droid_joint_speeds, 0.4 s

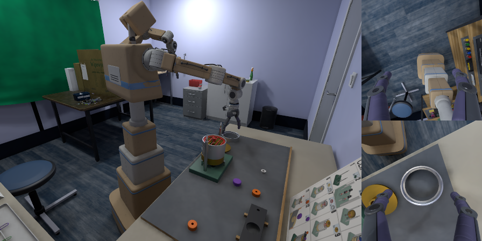R joints 72 45 -88 51 -73 -4 104, 431 -469 81, 0 0 -100, 99 -14 0, 126, tips 0 -72 146, 0 71 147. L joints 128 10 -119 90 -68 37 -102, 411 149 353, 0 0 -100, 0 -100 0, 126, tips 0 75 146, 0 -74 147. Torso joints 605. Base. Camera -490 -1101 590, 57 72 -38, 78 -62 0

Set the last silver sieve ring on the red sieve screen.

[-0.02, -0.04, -0.01, -0.07, 0.03, 0.01, -0.03, 0.00, 0.000, 0.000, 0.000, 0.000, 0.000, 0.000, 0.00, 0.00, 0.00, 0.00, 0.00, 0.00, 0.00, 0.00, 0.000, 0.000, 0.000, 0.000, 0.000, 0.000, 0.000, 0.000, 0.000, 0.000]
